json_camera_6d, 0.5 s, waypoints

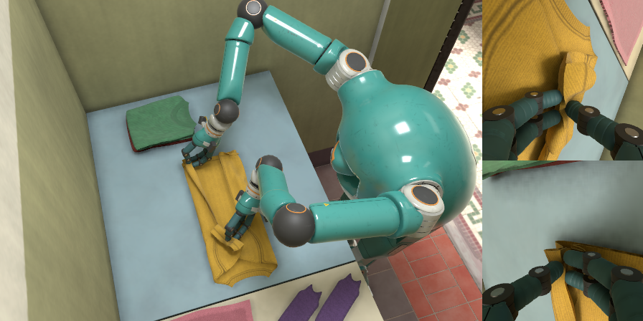R -159 1 1557, -50 61 62, 80 6 60, 0, tips 0 -8 144, 12 9 146, -12 9 146. L -29 217 1403, -45 84 31, -49 6 -87, 3, tips 0 11 144, 12 -9 146, -12 -9 146. Base. Camera 1340, -2 -55 -84
{"right": {"position": [-0.159, 0.001, 1.557], "rotation": [-0.327, -0.793, 0.514, 0.801, 0.056, 0.596], "gripper": 0.000, "thumb": [0.000, -0.008, 0.144], "index": [0.012, 0.009, 0.146], "middle": [-0.012, 0.009, 0.146]}, "left": {"position": [-0.029, 0.217, 1.403], "rotation": [0.749, 0.542, -0.381, -0.486, 0.058, -0.872], "gripper": 0.003, "thumb": [0.000, 0.011, 0.144], "index": [0.012, -0.009, 0.146], "middle": [-0.012, -0.009, 0.146]}, "base": [0.000, 0.000, 0.000]}

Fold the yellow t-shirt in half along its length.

{"right": {"position": [-0.136, -0.013, 1.551], "rotation": [-0.327, -0.793, 0.514, 0.805, 0.051, 0.591], "gripper": 0.060, "thumb": [0.000, -0.040, 0.146], "index": [0.012, 0.038, 0.147], "middle": [-0.012, 0.039, 0.147]}, "left": {"position": [-0.011, 0.191, 1.402], "rotation": [0.748, 0.545, -0.379, -0.499, 0.083, -0.863], "gripper": 0.061, "thumb": [0.000, 0.040, 0.146], "index": [0.012, -0.039, 0.146], "middle": [-0.012, -0.039, 0.147]}, "base": [0.000, 0.000, 0.000]}
